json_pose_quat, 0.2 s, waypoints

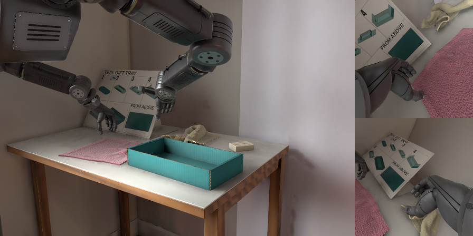R 591 17 865, 20 38 -90, 86 37 35, 32, tips 12 17 104, 17 62 105, 3 62 106, -11 62 102, -23 63 91. L 537 231 787, 0 0 -100, -99 14 0, 46, tips 12 -10 104, 18 -68 105, 3 -68 105, -11 -69 102, -23 -70 92. Base. Camera -332 -656 1082, 82 53 -20, 54 -84 -1
{"right": {"position": [0.591, 0.017, 0.865], "rotation": [0.016, -0.514, -0.829, -0.219], "gripper": 0.032, "thumb": [0.012, 0.017, 0.104], "index": [0.017, 0.062, 0.105], "middle": [0.003, 0.062, 0.106], "ring": [-0.011, 0.062, 0.102], "little": [-0.023, 0.063, 0.091]}, "left": {"position": [0.537, 0.231, 0.787], "rotation": [0.001, -0.657, 0.754, 0.001], "gripper": 0.046, "thumb": [0.012, -0.010, 0.104], "index": [0.018, -0.068, 0.105], "middle": [0.003, -0.068, 0.105], "ring": [-0.011, -0.069, 0.102], "little": [-0.023, -0.070, 0.092]}, "base": [0.000, 0.000, 0.000]}

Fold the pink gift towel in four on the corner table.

{"right": {"position": [0.561, 0.042, 0.809], "rotation": [0.006, -0.610, -0.789, -0.067], "gripper": 0.033, "thumb": [0.013, 0.017, 0.104]}, "left": {"thumb": [0.013, -0.010, 0.104], "index": [0.018, -0.069, 0.105], "middle": [0.003, -0.069, 0.105], "little": [-0.023, -0.071, 0.092]}}
